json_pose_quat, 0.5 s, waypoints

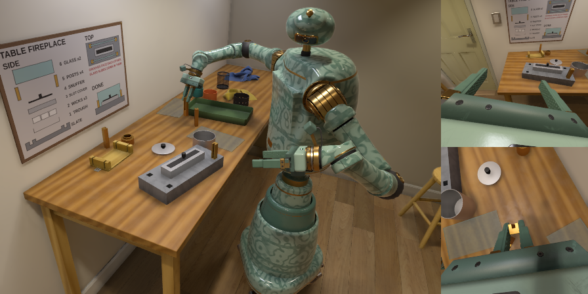R 499 -354 154, 34 36 -87, 73 -68 0, 18. L 327 450 302, 87 -42 -26, -49 -82 -29, 110. Base. Camera 572 1169 761, -15 -85 -50, -99 14 6
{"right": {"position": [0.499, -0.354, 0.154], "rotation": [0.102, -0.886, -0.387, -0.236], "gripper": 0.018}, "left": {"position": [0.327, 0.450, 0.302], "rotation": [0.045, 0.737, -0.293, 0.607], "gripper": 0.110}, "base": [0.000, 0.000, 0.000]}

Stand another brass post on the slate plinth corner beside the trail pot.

{"right": {"position": [0.486, -0.192, 0.189], "rotation": [0.102, -0.889, -0.378, -0.237], "gripper": 0.010}, "left": {"position": [0.327, 0.451, 0.302]}}
